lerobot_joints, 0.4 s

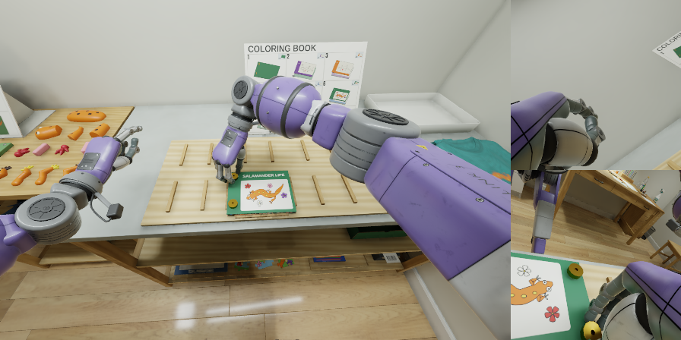R joints 105 5 -82 48 112 -91 -100, 519 38 42, 0 1 -100, -78 63 0, 19, tips 15 29 125, 24 63 126, 6 64 126, -10 40 66. L joints 59 79 -60 121 -44 -40 117, 553 293 114, 75 -8 -66, -66 7 -75, 0, tips 33 -78 95, 29 -110 121, 5 -40 64, -10 -38 59. Torso joints 381. Base. Head -3 49. Camera 179 -5 457, 65 -4 -76, -6 -100 0
{"right_j1.pos": 105.5, "right_j2.pos": 4.8, "right_j3.pos": -81.9, "right_j4.pos": 47.6, "right_j5.pos": 111.5, "right_j6.pos": -91.1, "right_j7.pos": -100.0, "right_grip.pos": 20, "right_thumb_x.pos": 15.4, "right_thumb_y.pos": 29.4, "right_thumb_z.pos": 125.0, "right_index_x.pos": 24.3, "right_index_y.pos": 63.4, "right_index_z.pos": 126.1, "right_middle_x.pos": 6.4, "right_middle_y.pos": 63.6, "right_middle_z.pos": 125.5, "right_ring_x.pos": -9.9, "right_ring_y.pos": 40.3, "right_ring_z.pos": 65.9, "left_j1.pos": 59.0, "left_j2.pos": 79.0, "left_j3.pos": -60.0, "left_j4.pos": 120.7, "left_j5.pos": -43.6, "left_j6.pos": -39.6, "left_j7.pos": 116.5, "left_grip.pos": 0, "left_thumb_x.pos": 32.5, "left_thumb_y.pos": -78.2, "left_thumb_z.pos": 94.7, "left_index_x.pos": 29.0, "left_index_y.pos": -109.9, "left_index_z.pos": 121.1, "left_middle_x.pos": 5.3, "left_middle_y.pos": -40.5, "left_middle_z.pos": 64.0, "left_ring_x.pos": -9.7, "left_ring_y.pos": -37.6, "left_ring_z.pos": 58.6, "t1.pos": 381.2, "forward.pos": 0.0, "left.pos": 0.0, "turn_left.pos": 0.0, "pan.pos": -3.5, "tilt.pos": 49.4}

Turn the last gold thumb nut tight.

{"right_j1.pos": 104.8, "right_j2.pos": 7.2, "right_j3.pos": -81.2, "right_j4.pos": 51.4, "right_j5.pos": 111.3, "right_j6.pos": -88.0, "right_j7.pos": -94.5, "right_grip.pos": 2, "right_thumb_x.pos": 16.2, "right_thumb_y.pos": 43.1, "right_thumb_z.pos": 121.3, "right_index_x.pos": 22.9, "right_index_y.pos": 56.0, "right_index_z.pos": 123.7, "right_middle_x.pos": 6.4, "right_middle_y.pos": 58.4, "right_middle_z.pos": 123.3, "right_ring_x.pos": -9.9, "right_ring_y.pos": 40.3, "right_ring_z.pos": 62.9, "left_j1.pos": 59.0, "left_j2.pos": 79.0, "left_j3.pos": -60.0, "left_j4.pos": 120.7, "left_j5.pos": -43.6, "left_j6.pos": -39.6, "left_j7.pos": 116.5, "left_grip.pos": 0, "left_thumb_x.pos": 32.5, "left_thumb_y.pos": -78.3, "left_thumb_z.pos": 94.8, "left_index_x.pos": 29.1, "left_index_y.pos": -109.6, "left_index_z.pos": 121.2, "left_middle_x.pos": 5.3, "left_middle_y.pos": -39.9, "left_middle_z.pos": 64.2, "left_ring_x.pos": -9.7, "left_ring_y.pos": -37.6, "left_ring_z.pos": 58.6, "t1.pos": 381.2, "forward.pos": 0.0, "left.pos": 0.0, "turn_left.pos": 0.0, "pan.pos": -3.5, "tilt.pos": 49.4}
